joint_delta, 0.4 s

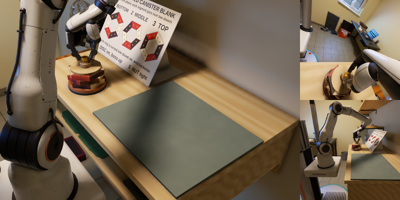R joints -36 18 91 2 104 -148, 383 378 126, -1 -1 -100, -81 59 0, 14, tips 23 41 177, 22 88 177, 10 63 99, -14 59 89, -30 57 80. Torso joints 428. Base. Camera -53 -600 661, 50 65 -57, 80 -60 2

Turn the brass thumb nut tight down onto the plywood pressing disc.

R500499501500500501494t480506500i519496500m500500499r500500499l500500500 B500500500
